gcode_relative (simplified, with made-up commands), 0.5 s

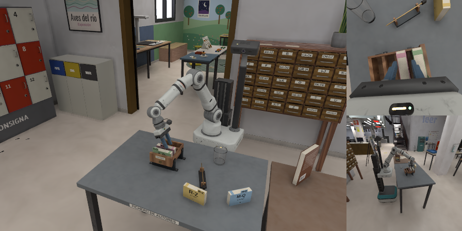R 587 -84 151, -3 44 -90, 100 2 -3, 38. Base. Camera 1619 547 926, -78 -45 -43, -51 86 1

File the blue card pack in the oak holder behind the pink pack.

G91 G1 X11.5 Y101.7 Z14.4 A-9.8 B1.2 C-28.3 S44.5
